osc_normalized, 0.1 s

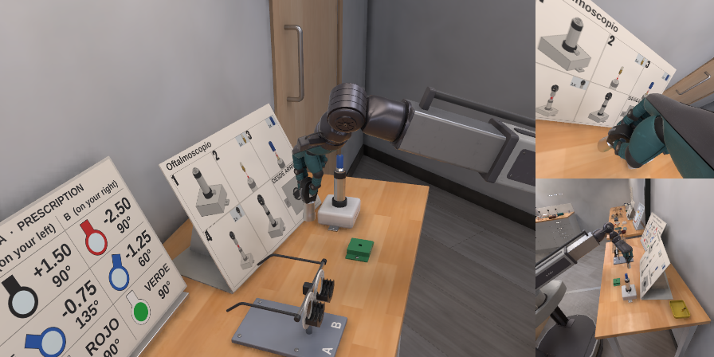R 642 326 169, 0 0 -100, 92 -40 0, 14, tips 15 32 122, 24 61 123, 6 62 123, -8 29 64, -17 31 56. Base. Camera 125 1098 646, 57 -70 -44, -79 -61 -5

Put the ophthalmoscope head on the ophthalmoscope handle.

[0.011, -0.093, 0.073, -0.001, 0.001, 0.102, 1.00, 0.000, 0.000, 0.000, 0.000, 0.000, 0.000, 0.000, 0.000, 0.000, 0.000, 0.000, 0.000, 0.000, 0.000, 0.000, 0.000, 0.000, 0.000]
